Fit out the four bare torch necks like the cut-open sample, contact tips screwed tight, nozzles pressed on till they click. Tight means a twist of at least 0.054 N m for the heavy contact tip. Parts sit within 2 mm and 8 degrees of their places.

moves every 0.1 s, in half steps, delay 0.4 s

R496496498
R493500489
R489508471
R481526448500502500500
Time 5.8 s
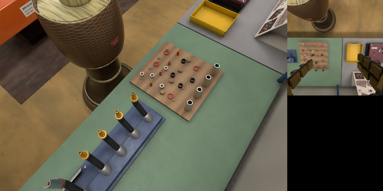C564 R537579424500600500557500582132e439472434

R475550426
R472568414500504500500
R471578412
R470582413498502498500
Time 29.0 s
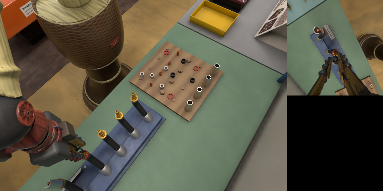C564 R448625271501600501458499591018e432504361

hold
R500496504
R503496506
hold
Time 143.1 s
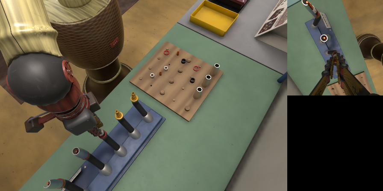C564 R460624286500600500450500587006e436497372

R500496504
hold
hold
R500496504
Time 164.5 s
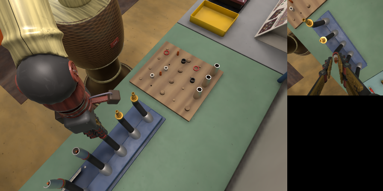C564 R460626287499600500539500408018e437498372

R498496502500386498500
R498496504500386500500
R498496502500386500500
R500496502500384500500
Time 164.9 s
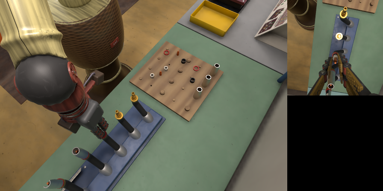C564 R460626287500600500595501468018e437498371

R500496500500384500500
R500496502500386500500
R500496502500386500500
R500496502500384500500
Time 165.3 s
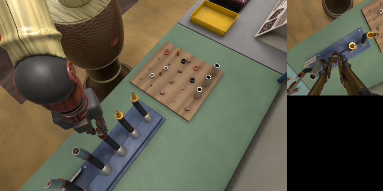C564 R460626287500600500587500548018e437498372

R500496504500384500500
R500496504500386500500
R500496504500386500500
R500496502500390500500
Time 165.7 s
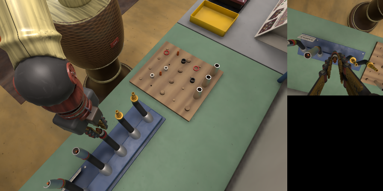C564 R460626287500600500522500598018e437498371

R500496502500412500500
R500496502500440500482
R500496504500470500500
R500496504500490498500
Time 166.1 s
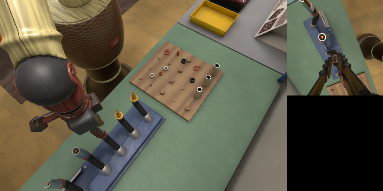C564 R460626287500600500434500575018e437498371

hold
hold
hold
hold
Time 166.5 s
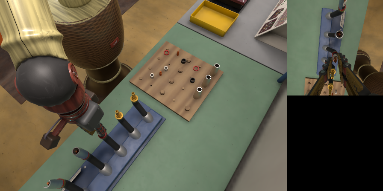C564 R460626287499600500411499545018e437498371

hold
hold
hold
hold
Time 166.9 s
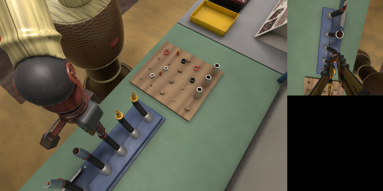C564 R460626287500600500411500545010e437498371

hold
R500496500500546500500
R498496498500594500500
R498496498498614500500
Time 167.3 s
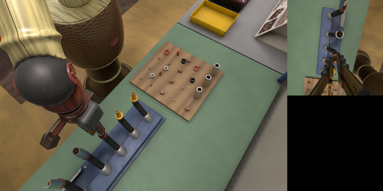C564 R460626287500600500411500545009e437498371

R496496500498616502500
R496496500498616502500
R496496500500616500500
R494496503500618500500
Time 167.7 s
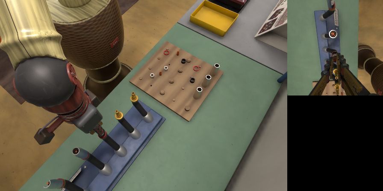C564 R460626287500600501437500578009e437498371

R494496503500618500500
R494496505500616502500
R494496505500616502500
R495496507500616502500
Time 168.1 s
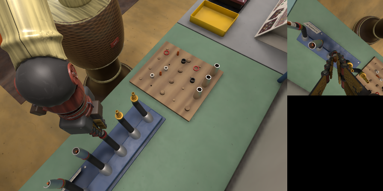C564 R460626287500600500506500600009e437498371

R495496507500616502500
R497496508500616502500
R497496508500618500500
R497496508500618500500
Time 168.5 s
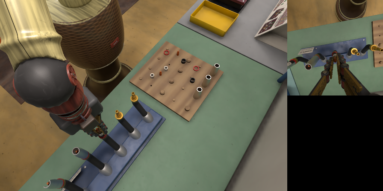C564 R460626286500600500578500562009e437498371

R499496508500616500500
R499496508500616502500
R501496508500616500500
R501496508500616500500
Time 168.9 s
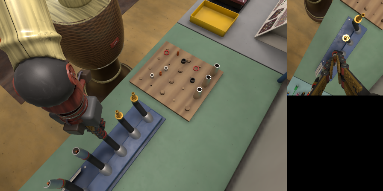C564 R460626286500600500596500472009e436498371

R503496506500618500500
R503496506500618500500
R503496506500616500500
R502496504500616500500
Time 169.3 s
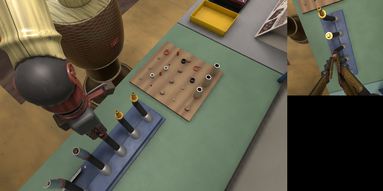C564 R459626286500600499553500415009e436498372

R504496504500612500500
R502496502500590500500
R502496502500560498514
R502496502498532498509
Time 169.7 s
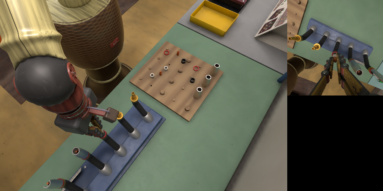C564 R459626287499600500461500408009e437498371

hold
R502496502500502500500
hold
hold
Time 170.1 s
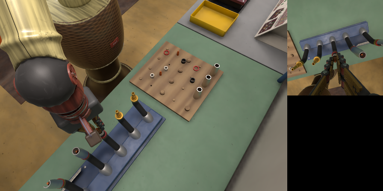C564 R460626287500600501419500441009e437498371

R498496504500492500500
R498496504500454500500
R500496504500412500500
R500496504500390500500
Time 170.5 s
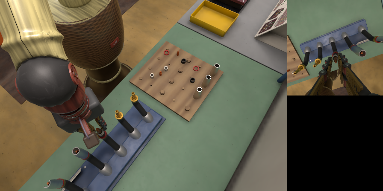C564 R460627287500600500417500445018e437499371

R498496504500386500500
R498496504500384498500
R498496502500384498500
R498496502500386500500
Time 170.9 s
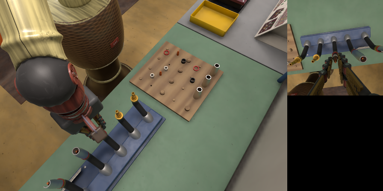C564 R460626287499600500447500415018e437498371

R498496502500386500500
R498496504500384500500
R498496504500384500500
R498496502500386500500
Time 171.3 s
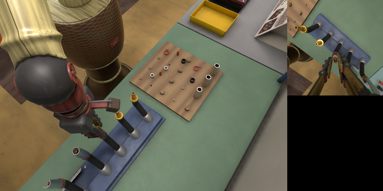C564 R460626287500600500518500402018e437498371

R498496502500386500500
R498496502500386500500
R498496502500384500500
R498496502500384500500
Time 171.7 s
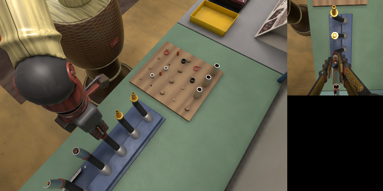C564 R460626287500600500591500458018e437498371

R500496502500386500500
R500496502500386500500
R500496502500384500500
R500498502500384500500
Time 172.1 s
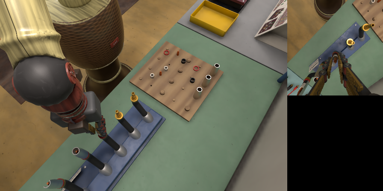C564 R459626287500600500596500529018e436498371

R500496502500386500500
R500496502500386500500
R500496502500386500500
R500496504500384500500
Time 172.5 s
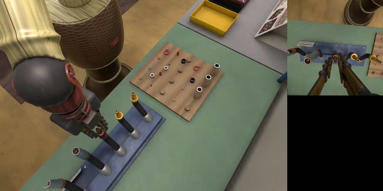C564 R460626287500600500541500591018e436498371

R500496504500390500500
R500496502500412498500
R500496502500440498482
R500496502498470500500
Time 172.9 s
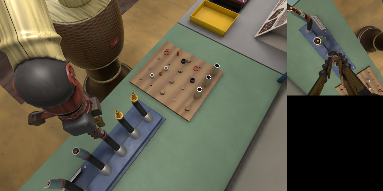C564 R460626286500600501460499592018e437499371

hold
hold
R498496504500500500500
hold
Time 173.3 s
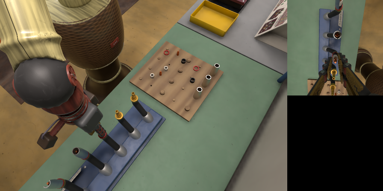C564 R460626286500600501413500549018e437499371

hold
hold
hold
hold
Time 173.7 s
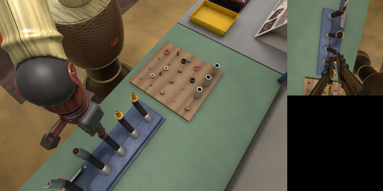C564 R460626287500600500411500545008e437498371

hold
hold
R498496502500546500500
R498496502500590500500
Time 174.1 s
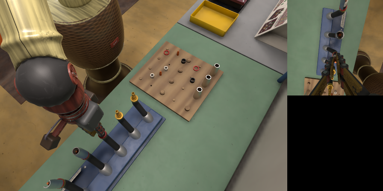C564 R460626287500600500411500545007e437498371

R498496502500610500500
R496496502500612500500
R496496504500612500500
R496496504500612500500
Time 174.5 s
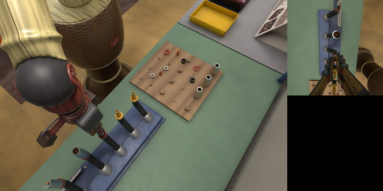C564 R460627286500600500429500570007e437498371

R496496504500612500500
R496496504500612500500
R498496504500612500500
R499496506500612500500
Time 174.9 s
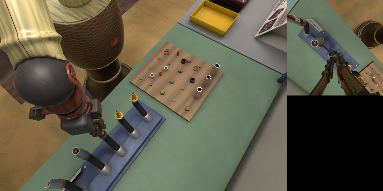C564 R460627286500600500493500600006e437498371

R499496506500612500500
R499496506500612500500
R499496506500612500500
R501496506500612500500
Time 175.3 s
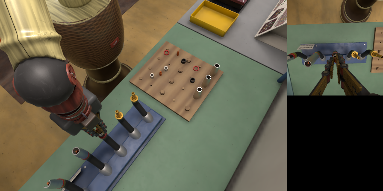C564 R460627286500600500575500566006e436498371

R501496506500612500500
R501496506500612500500
R500496504500612500500
R500496504500610500500
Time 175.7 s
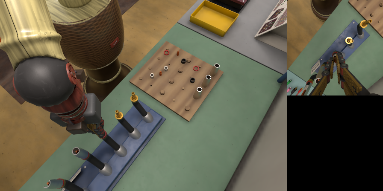C564 R459627287500600500600500500006e436498371

R500496504500612500500
R500496504500612500500
R500496504500612500500
R500496504500608500500
